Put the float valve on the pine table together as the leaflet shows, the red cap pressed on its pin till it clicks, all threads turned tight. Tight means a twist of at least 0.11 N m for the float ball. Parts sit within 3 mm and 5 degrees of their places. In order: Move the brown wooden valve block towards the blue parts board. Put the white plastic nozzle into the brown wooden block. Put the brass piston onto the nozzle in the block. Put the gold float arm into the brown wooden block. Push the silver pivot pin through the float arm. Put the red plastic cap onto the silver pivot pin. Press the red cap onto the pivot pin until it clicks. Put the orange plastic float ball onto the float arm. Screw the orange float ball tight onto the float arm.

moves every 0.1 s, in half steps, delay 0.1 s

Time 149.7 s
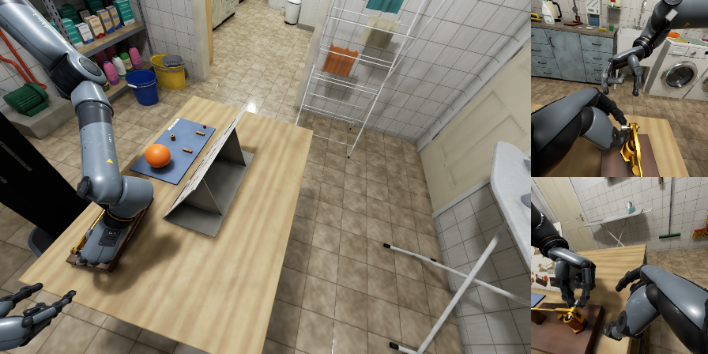C551 R404653273514564575596509474040t517507624i527585625m506544575r487540567e295594274 L409654297436576508494485599002t517467624i525442625m506456568r487459561e394589389

hold
L497500503
hold
Lt500496499
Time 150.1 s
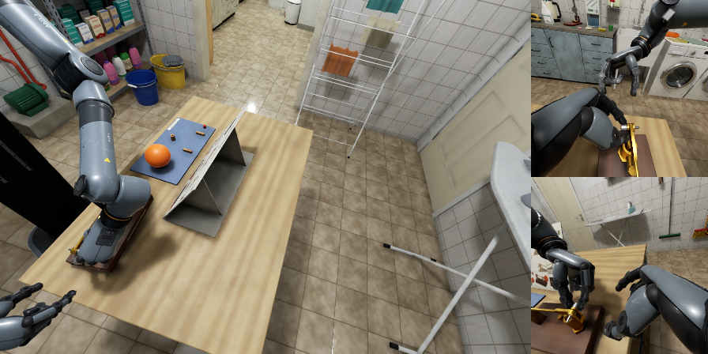C551 R404653273514564575596509474040t517507624i527585625m506544575r487540567e295594274 L408654298436576507494485599002t517467624i525441625m506456568r487459561e395589391

hold
Lt500498499i500502499
Lt501500500i500501500
Lt500501500i500499500
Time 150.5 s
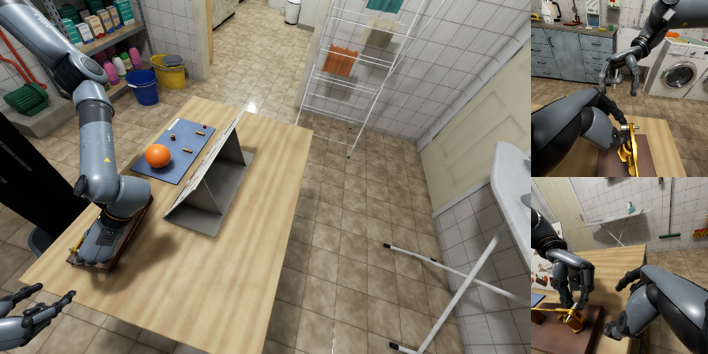C551 R404653273514564575596509474040t517507624i527585625m506544575r487540567e295594274 L408654298436576507494485599002t517467623i525441625m506456568r487459561e395589391

Lt500502500i500498500
Lt500503500i500498500
Lt500503500i500497500
Lt500506500i500495500m500500503r500500502
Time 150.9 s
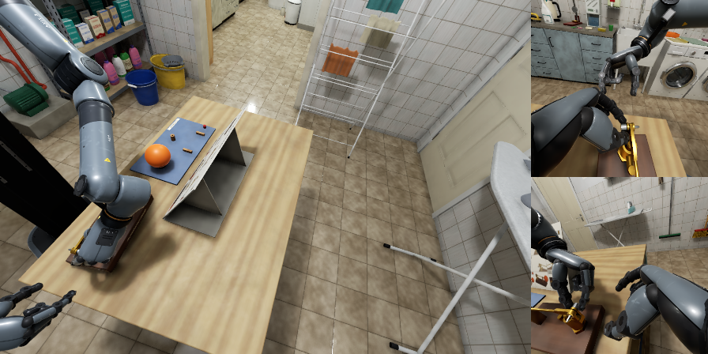C551 R404653273514564575596509474040t517507624i527585625m506544575r487540567e295594274 L408654298436576508494485599006t517470623i525438625m506456568r487459561e395589391

Lt500506500m500500504r500501504
Lm500500505r500501505
Lt500504500i500498500m500500504
L502496499i500499500
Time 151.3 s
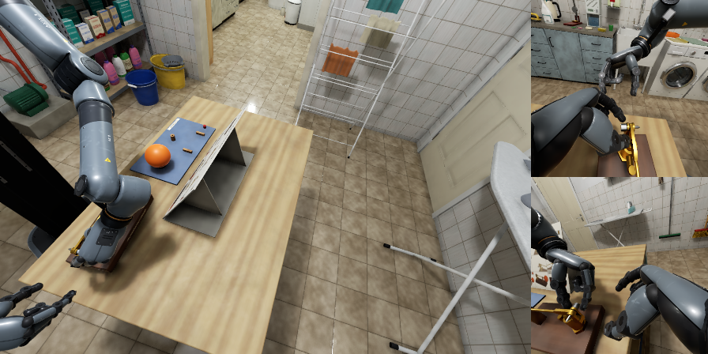C551 R404653273514564575596509474040t517507624i527585625m506544575r487540567e295594274 L408654298436576508494485599013t516474623i525434625m506456573r487460566e395589391

L507490499
L514482499t501500500r500500501
L522474498t500498500
L529468510503498497500i500502500
